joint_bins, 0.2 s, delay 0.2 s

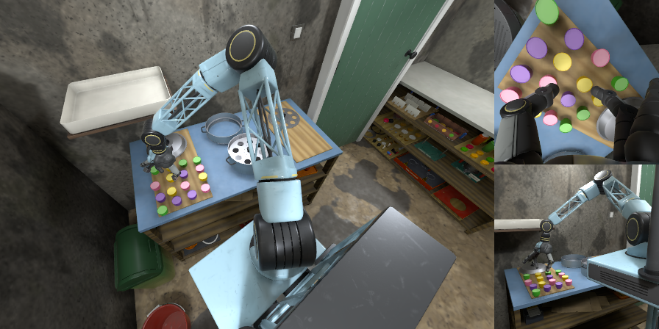R joints 33 57 58 113 -66 44 37, 677 139 132, 8 11 -99, 90 42 12, 59, tips 0 -45 176, 30 124 157, 0 37 178, -30 125 157. Torso joints 552. Camera -1 158 926, 48 -37 -80, -61 -79 0

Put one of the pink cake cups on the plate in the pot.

115 136 124 115 126 130 131 90 128 130 128 128 128 127 128 131 129 128 129 126 128
